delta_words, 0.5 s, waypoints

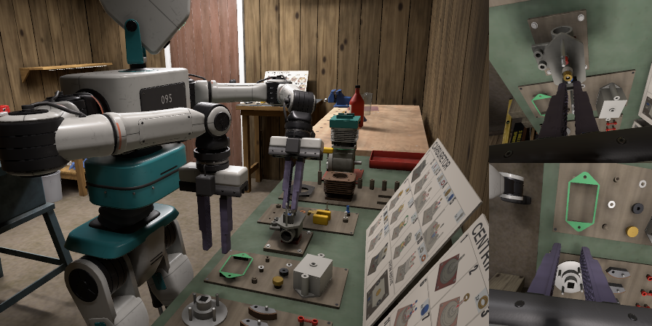R -69 384 732, 0 100 0, 93 0 -36, 31. L 101 373 907, -15 91 -39, 93 0 -36, 10. Base. Camera 480, -1 28 96, 100 3 0

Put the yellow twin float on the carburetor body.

R right 0 L right 24 up 54 away 32 tipaway 3 cw 22 tipright 6 open 3 B500500500
